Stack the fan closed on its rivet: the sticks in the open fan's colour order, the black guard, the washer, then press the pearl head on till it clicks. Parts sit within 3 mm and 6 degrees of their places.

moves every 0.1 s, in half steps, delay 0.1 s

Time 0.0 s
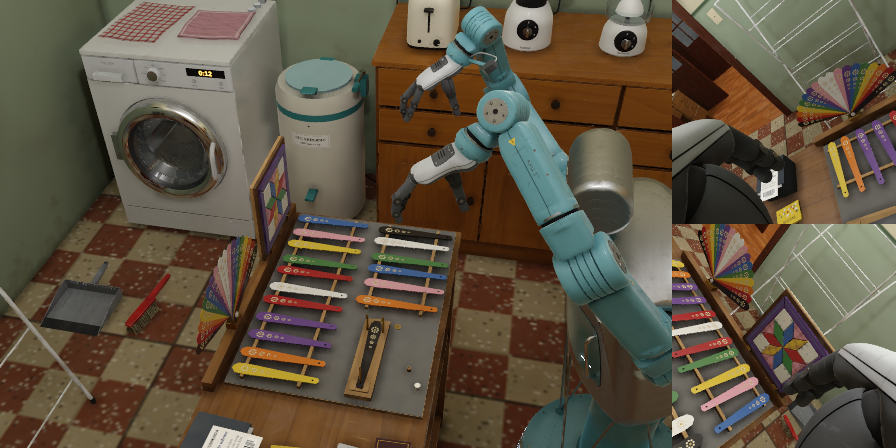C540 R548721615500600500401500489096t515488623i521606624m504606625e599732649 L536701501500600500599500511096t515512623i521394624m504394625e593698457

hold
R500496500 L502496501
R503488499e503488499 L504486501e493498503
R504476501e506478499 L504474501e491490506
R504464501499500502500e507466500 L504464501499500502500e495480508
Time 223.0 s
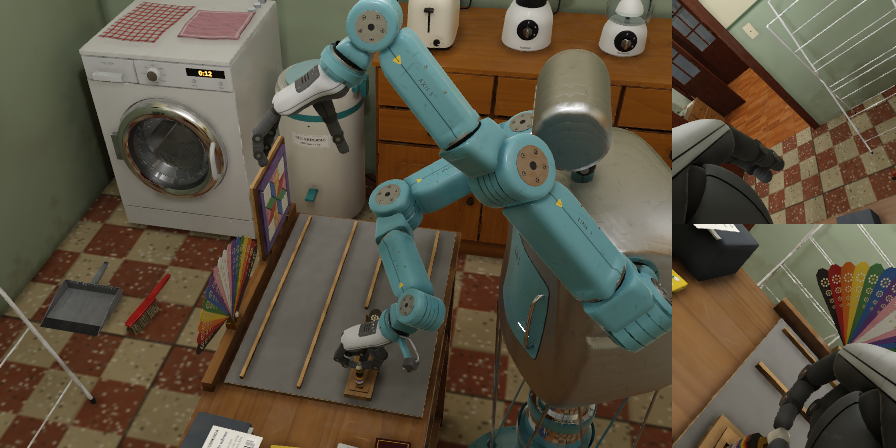C540 R502790488494599510403492524002t517534607i519557608m506545562e524738550 L484649473500600500599500512096t515512623i521394624m504394625e557651457

R501500503
hold
R501502503
R502504501
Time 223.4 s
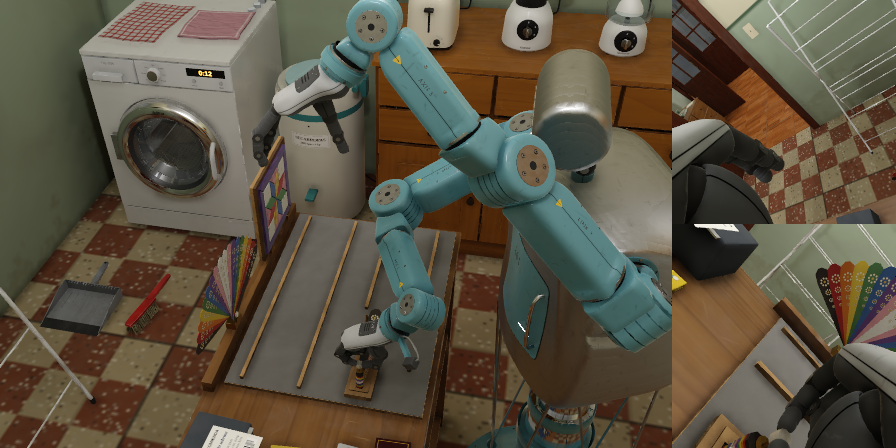C540 R502790488494599510403492524003t517534607i518557608m506546562e524738550 L484649473500600500599500512096t515512623i521394624m504394625e557651457

R500506500
R500506500
R500508500t502512494i503488493m500499501
R502512501t502514493i503486491
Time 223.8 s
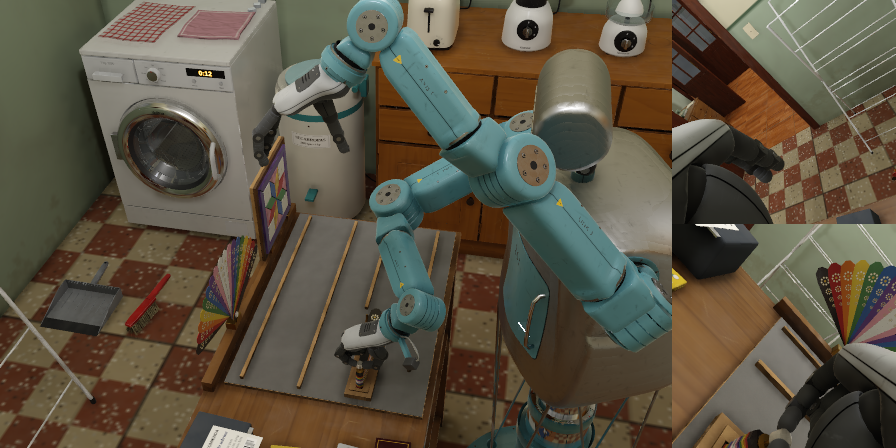C540 R502790488494599510403492524003t517534606i518557608m506546562e524738550 L484649473500600500599500512096t515512623i521394624m504394625e557651457

R502514501t503516492i504484490
R502514501t503518490i504482488
R500516500t503520488i504481486
R500518500t503522487i505479485
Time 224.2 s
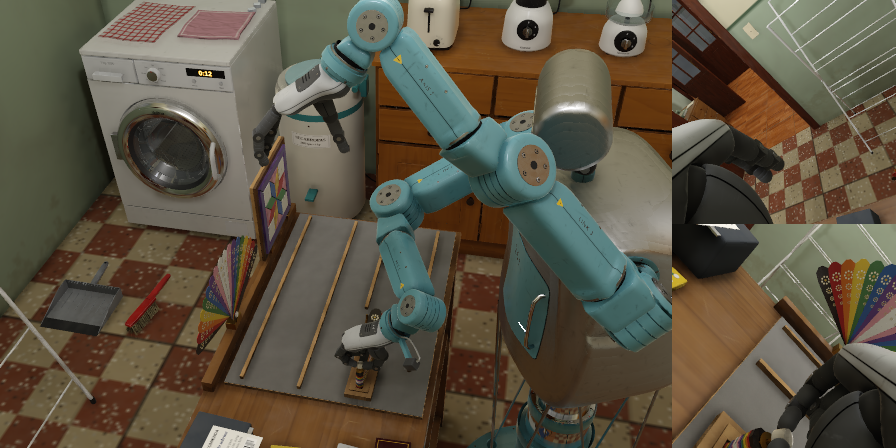C540 R502791488494599509403492524002t518534606i518557608m506545562e524739550 L484649473500600500599500512096t515512623i521394624m504394625e557651457

hold
hold
R501512503
hold
hold
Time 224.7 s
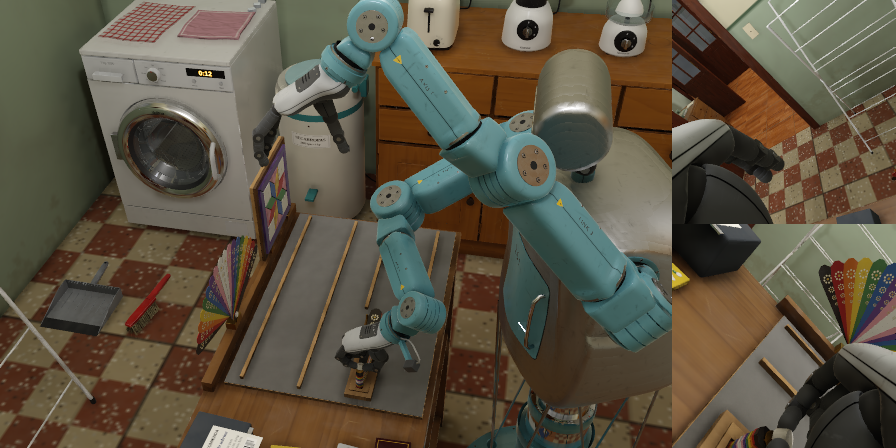C540 R502792488494599509403492524002t518534606i519557607m506545562e525739550 L484649473500600500599500512096t515512623i521394624m504394625e557651457

R499510502
R500506500
R500504500
R498504499
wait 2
R498502499t502519489i504482488
Rt502515492i503485491
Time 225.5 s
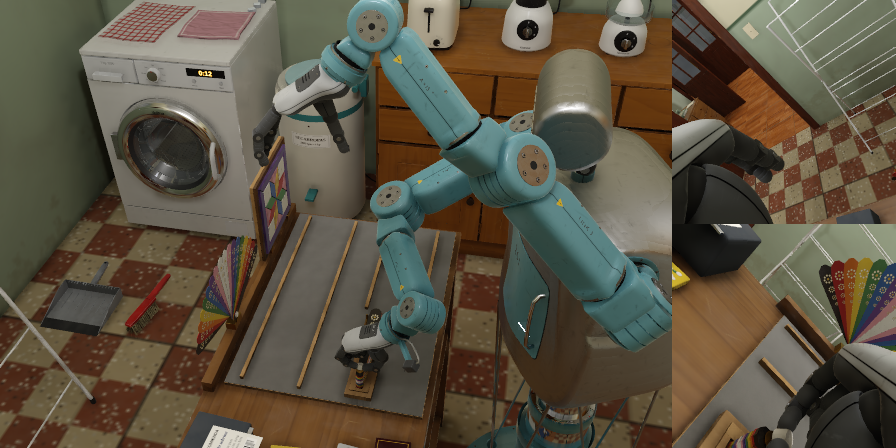C540 R502792488494599510403492524002t518534607i519557608m506545562e525739550 L484649473500600500599500512096t515512623i521394624m504394625e557651457

R499502497t502513493i503488492
Rt501511495i502489494
R498502496t501510495i502490494
Rt501509496i502491495
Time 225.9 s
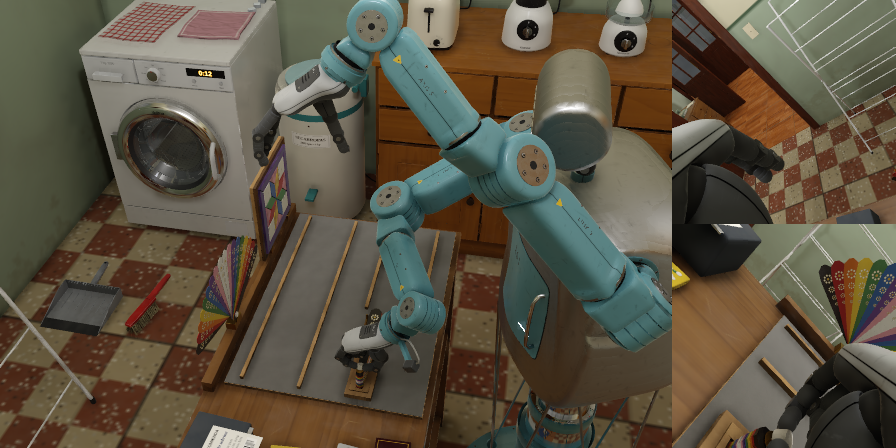C540 R502792488494599510403492524002t518534607i518557608m506545562e525739550 L484649473500600500599500512096t515512623i521394624m504394625e557651457

hold
R499502497t501508496i501492495
Ri501492496
hold
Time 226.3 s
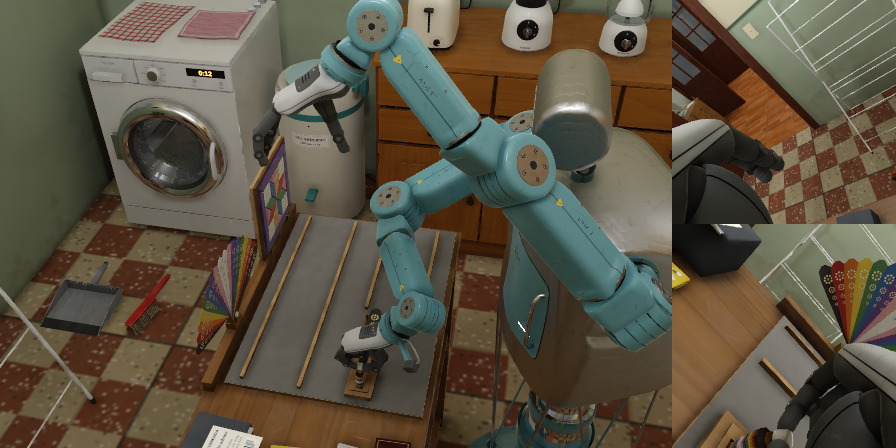C540 R502792488494599510403492524002t517534607i518557608m506545562e525739550 L484649473500600500599500512096t515512623i521394624m504394625e557651457

Rt502507497i502493496
Rt502512494i502488493m500500501
R500502500t503519489i504483488
R500502500503500499500t504520488i501482487
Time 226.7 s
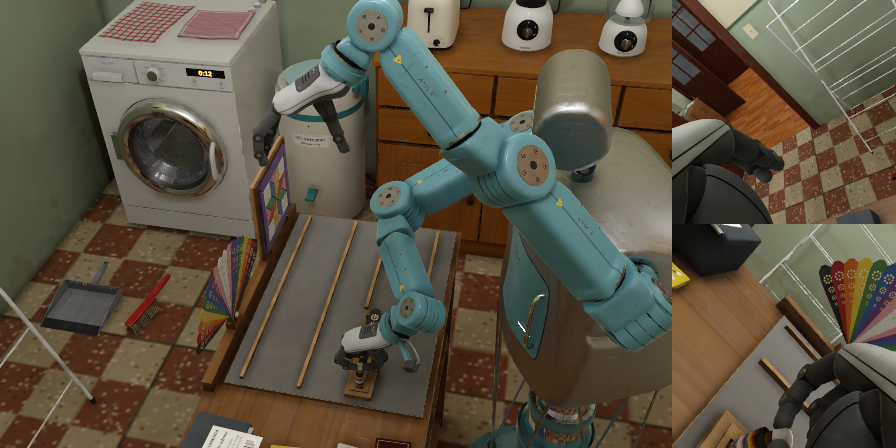C540 R502792488494599510403492524001t517534606i524555608m506545563e525739550 L484649473500600500599500512096t515512623i521394624m504394625e557651457

R500502500511500498500t505520488i499482487
R500500500518500495500t504518490
R499500497522500495500t502515493i504481486m500500499
R498500499523500494500t501512495i504483487
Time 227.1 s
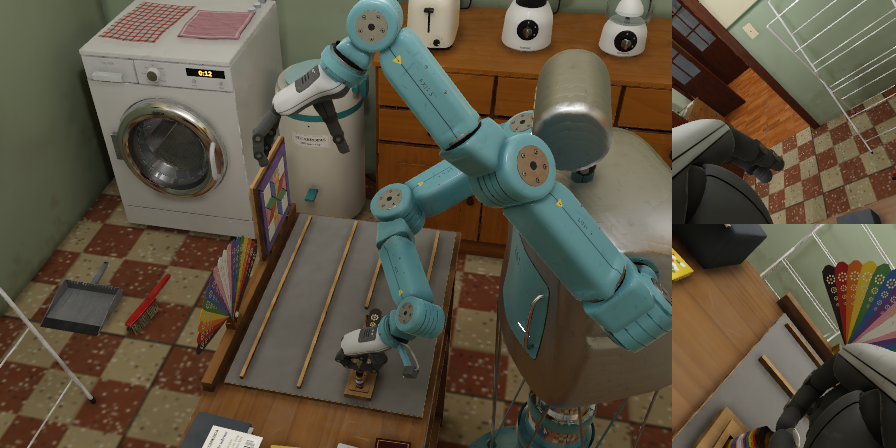C540 R502791488497598518403493523000t520540603i519552606m506545563e525739547 L484649473500600500599500512096t515512623i521394624m504394625e557651457

R501504503523500494500t500509496i502490495
R500502500518500495500t500508496i502491495e503488471
Rt498500503i500500502m500499512
R502502501503500499500t498501503
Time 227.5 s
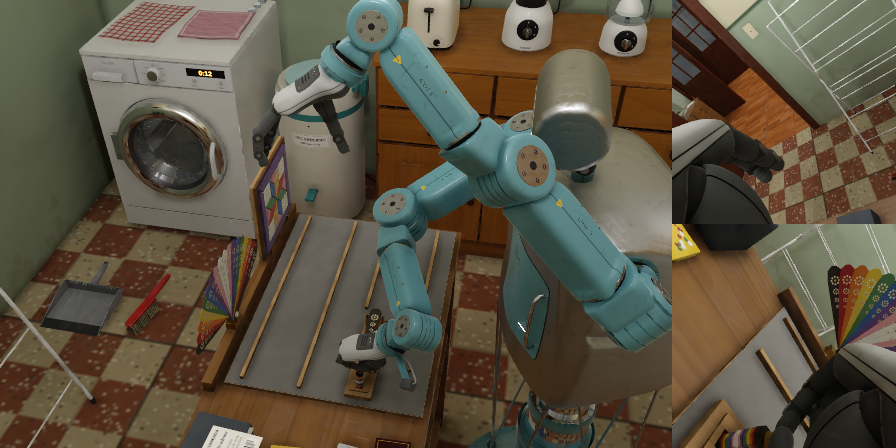C540 R502791488501595532403493522000t520541604i519551606m506544563e525736540 L484649473500600500599500512096t515512623i521394624m504394625e557651457

Rt498502502
hold
R500500500t500504498i501494497m500500499
Rt501511493i502487492m500500497
Rt503517488i504482486m500500497
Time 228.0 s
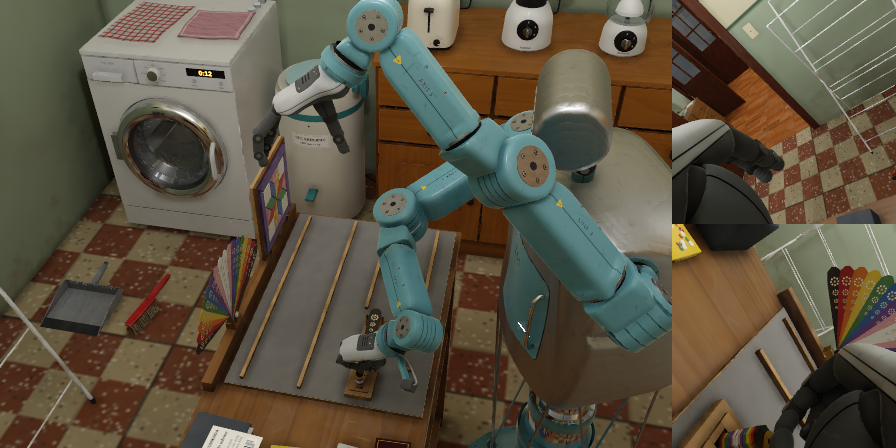C540 R502791488500595533403493522000t518541606i519552608m506544574e525736539 L484649473500600500599500512096t515512623i521394624m504394625e557651457

Rm500500497
Rt503516488i504484487m500500497
hold
R499492502497500501500t502511491i503489490
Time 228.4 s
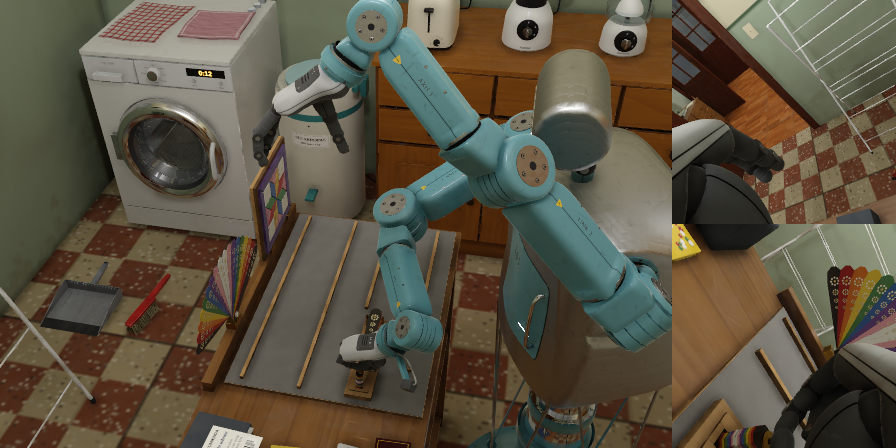C540 R502791488500595532403493522000t518542605i519551607m507544570e525736539 L484649473500600500599500512096t515512623i521394624m504394625e557651457

R499482504492500502500t501499497i501502497m500500502
R502478511480500506500t500486501i499516500m500501503
R505482522466500509500t499484501i498519502m500501503
R506490528463500509500t499486502i498514502m500500504
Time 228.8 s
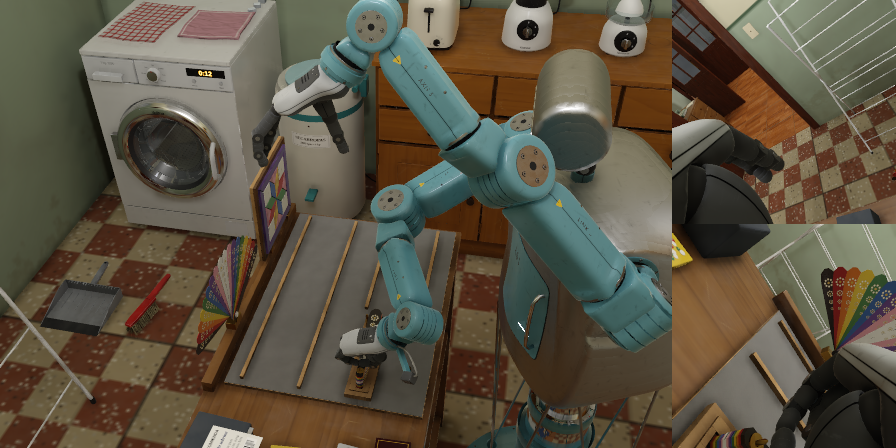C540 R502788488499597526403493523000t518538604i520556606m507544571e524736543 L484649473500600500599500512096t515512623i521394624m504394625e557651457

R505494529466500509500t499494501i499505501
R504498519478500505500t500499501i499500500
R502500511i500499500
hold
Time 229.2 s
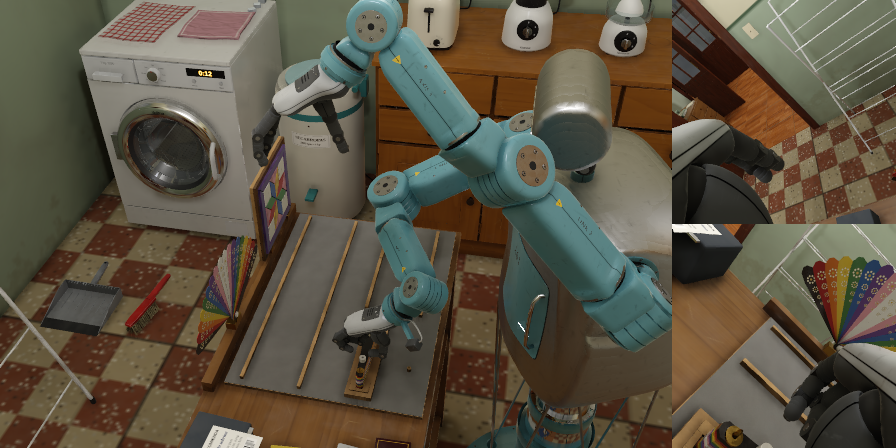C540 R503786493493600502403492524016t517525606i517569608m507544574e523738558 L484649473500600500599500512096t515512623i521394624m504394625e557651457

R500502500500500500500t500501500i500499500
Ri500499500
R500500500
Rt500501500i500499500
R500500500506496499500
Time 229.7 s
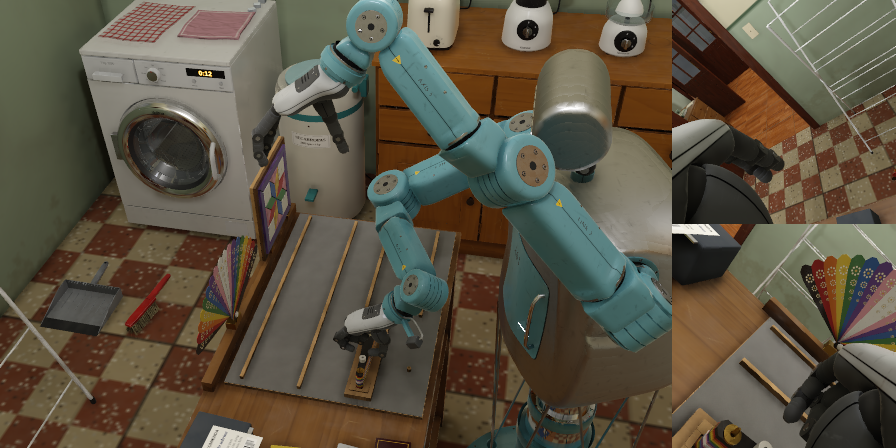C540 R503787493493600502403493524015t517526606i517568608m507544574e524739559 L484649473500600500599500512096t515512623i521394624m504394625e557651457

R500502500522488500500e492482476
R498502499538482501500
R499502497545478501500
R501502498546478499500
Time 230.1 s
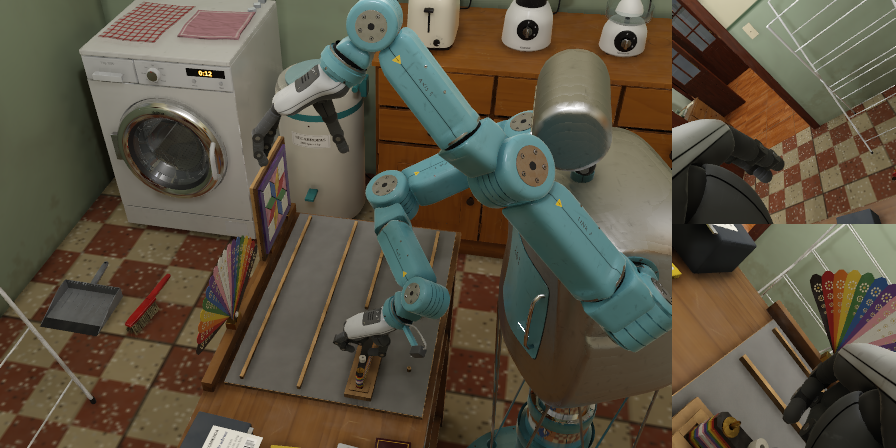C540 R503787494492598519402489514014t517527606i517567608m507544574e522736555 L484649473500600500599500512096t515512623i521394624m504394625e557651457

R500502500546478499500
R500502500544478498500
R498502499544476498500
R499504497546476499500
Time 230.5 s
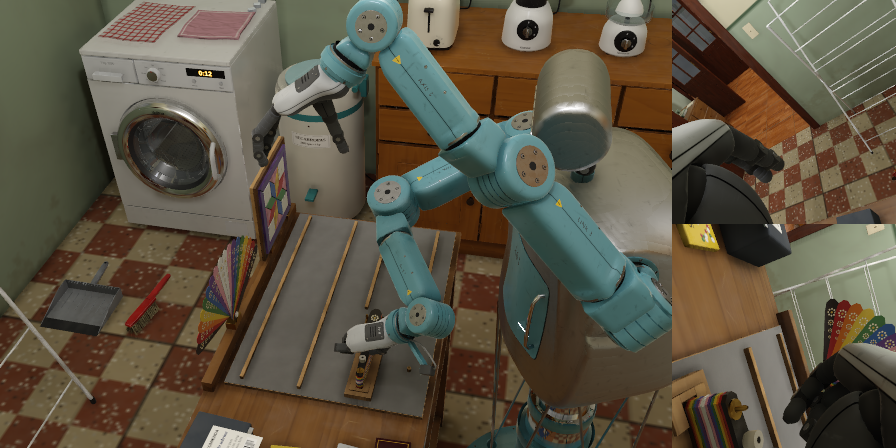C540 R503787495487587548401489493014t517527606i517567608m507544574e522732545 L484649473500600500599500512096t515512623i521394624m504394625e557651457

R501504498546478499500e507480452
R501504498539482499500
R500502500522488500500
hold
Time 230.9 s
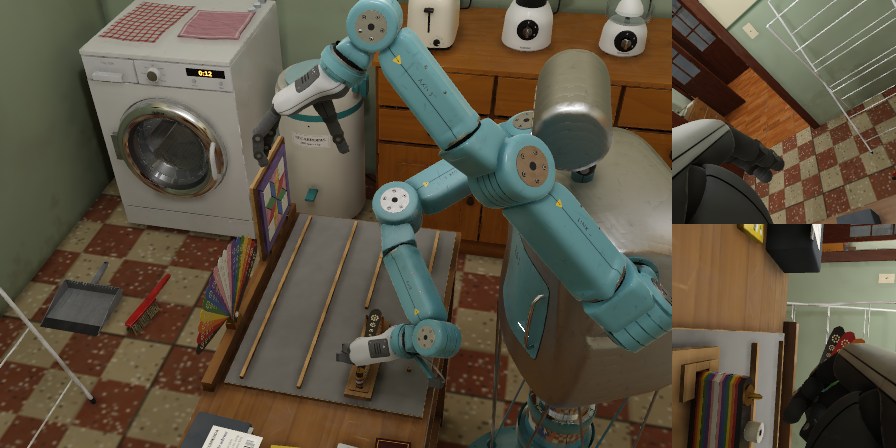C540 R502787495479569570403494476014t517527606i517567608m507544574e524729535 L484649473500600500599500512096t515512623i521394624m504394625e557651457

hold
hold
hold
R501508498
R501516498
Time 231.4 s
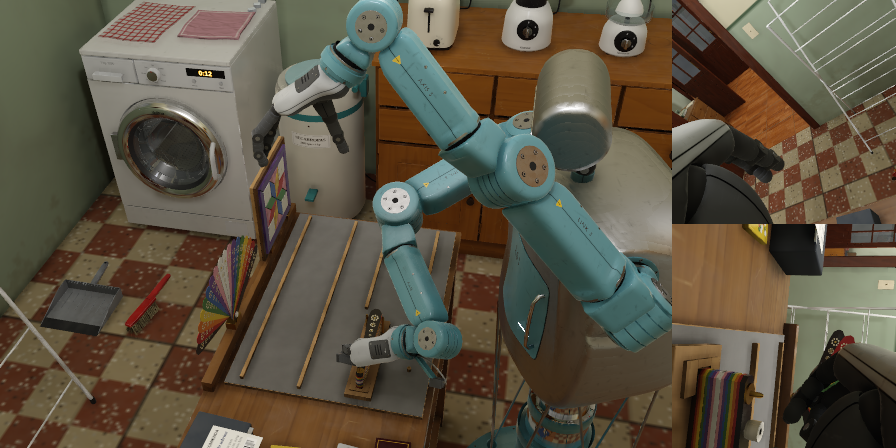C540 R502787496478568570403495475014t517527606i517567608m507544574e524728535 L484649473500600500599500512096t515512623i521394624m504394625e557651457

R501520498e507520500
R500518500e508522503
R499516502e507522504
R499512502t500502500i500497500e505516503
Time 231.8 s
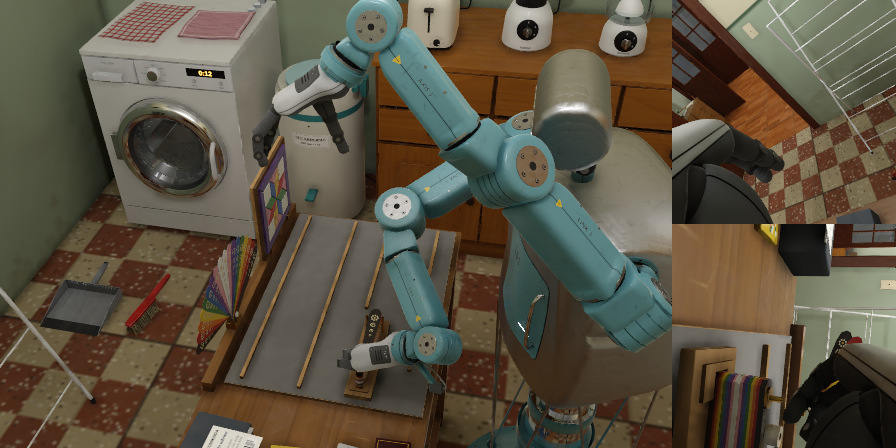C540 R503791495478568570403495475014t517527606i517567608m507544574e525732535 L484649473500600500599500512096t515512623i521394624m504394625e557651457

Rt500504500i500495500e503510502
Rt500504500i500495500
Rt500499500i501495500
Ri500495500
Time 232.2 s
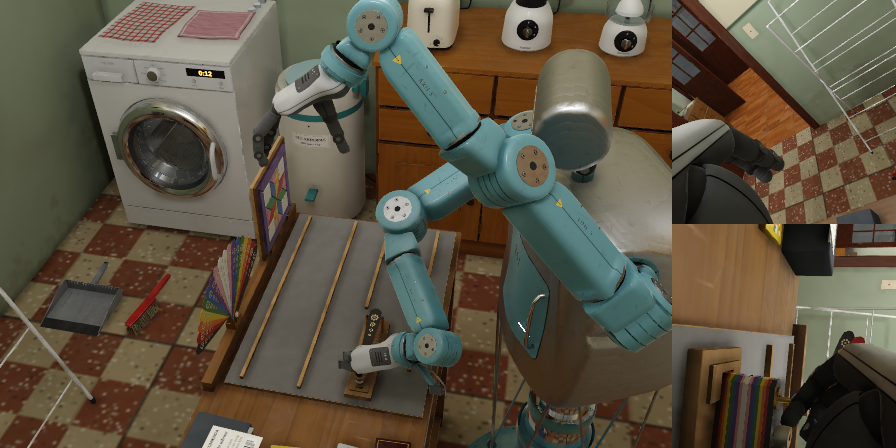C540 R503792495478568570403495475009t517529606i518562608m507544574e526734535 L484649473500600500599500512096t515512623i521394624m504394625e557651457

Ri500495500
Ri501495500
Ri501495500
Ri501495499
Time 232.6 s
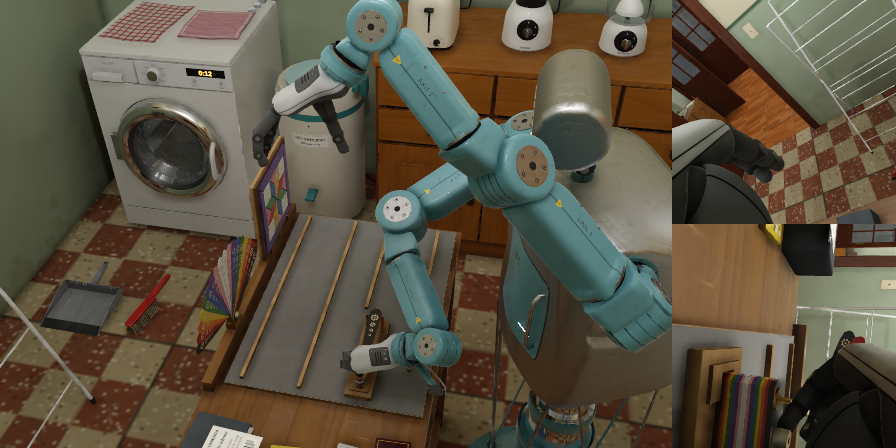C540 R502792496478568570403495475008t517527606i519556608m507544574e526734535 L484649473500600500599500512096t515512623i521394624m504394625e557651457

Rt500502499i500498498m500500499
Rt500504499i500497497m500500497
hold
Ri501496497m500500497
